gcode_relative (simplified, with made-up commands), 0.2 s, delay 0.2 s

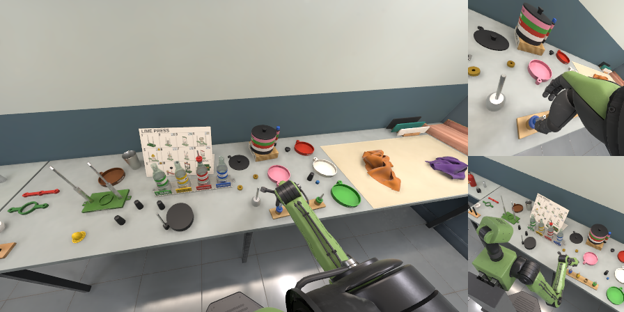R 445 -349 134, 0 0 -100, 72 -69 0, 55, tips 15 12 124, 24 81 126, 6 82 125, -10 40 66. Base. Camera 128 -26 783, 69 -22 -69, -30 -95 0

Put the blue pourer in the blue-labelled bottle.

G91 G1 X-0.6 Y-0.6 Z-0.7 A0.0 B0.0 C-0.5 S54.9
